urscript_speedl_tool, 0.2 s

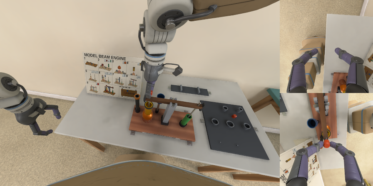R 44 328 267, 0 100 0, -34 0 -94, 13, tips 0 -14 145, 0 15 146. L -371 434 173, 0 100 0, 8 0 100, 47, tips 0 32 146, 0 -31 147. Base. Head 0 52. Camera 1385, 0 79 62, 100 0 0

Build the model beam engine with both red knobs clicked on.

speedl(in_tool([0.002, -0.003, 0.010, 0.04, 0.00, 0.00]), a=5) # right
rq_move(255) # right
set_thumb([0.000, 0.000, 0.000]) # right
set_index([0.000, 0.000, 0.000]) # right
speedl(in_tool([0.000, 0.000, 0.000, 0.00, 0.00, 0.00]), a=5) # left
rq_move(161) # left
set_thumb([0.000, 0.000, 0.000]) # left
set_index([0.000, 0.000, 0.000]) # left
set_base([0.000, 0.000, 0.00])
set_head([0.00, 0.00])
